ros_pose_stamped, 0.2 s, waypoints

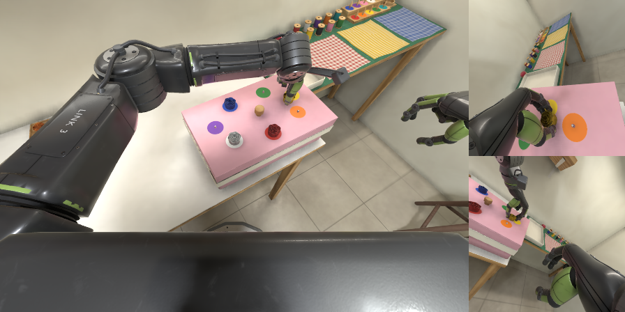R 343 -419 218, 26 1 -96, 93 25 26, 43, tips 15 18 124, 24 76 125, 6 76 125, -10 40 66, -21 39 59. L 517 -172 142, 1 0 -100, -91 41 -1, 24, tips 15 -29 124, 24 -67 125, 6 -68 125, -10 -42 57, -22 -42 51. Base. Head 0 62. Camera 86 -4 567, 47 0 -88, 0 -100 0
right_pose: {position: {x: 0.3426, y: -0.4195, z: 0.2180}, orientation: {x: 0.604, y: 0.785, z: 0.086, w: 0.102}}
right_gripper: {position: 0.0430}
right_thumb: {thumb_x: 0.0147, thumb_y: 0.0180, thumb_z: 0.1238}
right_index: {index_x: 0.0240, index_y: 0.0760, index_z: 0.1250}
right_middle: {middle_x: 0.0061, middle_y: 0.0760, middle_z: 0.1250}
right_ring: {ring_x: -0.0100, ring_y: 0.0404, ring_z: 0.0661}
right_little: {little_x: -0.0211, little_y: 0.0395, little_z: 0.0593}
left_pose: {position: {x: 0.5169, y: -0.1725, z: 0.1423}, orientation: {x: -0.545, y: 0.838, z: -0.003, w: 0.002}}
left_gripper: {position: 0.0241}
left_thumb: {thumb_x: 0.0154, thumb_y: -0.0286, thumb_z: 0.1240}
left_index: {index_x: 0.0236, index_y: -0.0672, index_z: 0.1248}
left_middle: {middle_x: 0.0056, middle_y: -0.0680, middle_z: 0.1253}
left_ring: {ring_x: -0.0097, ring_y: -0.0417, ring_z: 0.0568}
left_little: {little_x: -0.0217, little_y: -0.0417, little_z: 0.0512}
base: {forward: 0.0000, left: 0.0000, turn_left: 0.000}
head: {pan: -0.002, tilt: 1.080}

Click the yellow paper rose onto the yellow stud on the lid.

right_pose: {position: {x: 0.3426, y: -0.4193, z: 0.2180}, orientation: {x: 0.604, y: 0.785, z: 0.086, w: 0.101}}
right_gripper: {position: 0.0433}
right_thumb: {thumb_x: 0.0148, thumb_y: 0.0177, thumb_z: 0.1238}
right_index: {index_x: 0.0240, index_y: 0.0761, index_z: 0.1250}
right_middle: {middle_x: 0.0060, middle_y: 0.0760, middle_z: 0.1250}
right_ring: {ring_x: -0.0101, ring_y: 0.0404, ring_z: 0.0662}
right_little: {little_x: -0.0208, little_y: 0.0395, little_z: 0.0593}
left_pose: {position: {x: 0.5169, y: -0.1725, z: 0.1440}, orientation: {x: -0.545, y: 0.838, z: -0.004, w: 0.002}}
left_gripper: {position: 0.0095}
left_thumb: {thumb_x: 0.0165, thumb_y: -0.0525, thumb_z: 0.1160}
left_index: {index_x: 0.0220, index_y: -0.0563, index_z: 0.1218}
left_middle: {middle_x: 0.0055, middle_y: -0.0553, middle_z: 0.1211}
left_ring: {ring_x: -0.0106, ring_y: -0.0424, ring_z: 0.0564}
left_little: {little_x: -0.0213, little_y: -0.0413, little_z: 0.0515}
base: {forward: 0.0001, left: -0.0001, turn_left: 0.000}
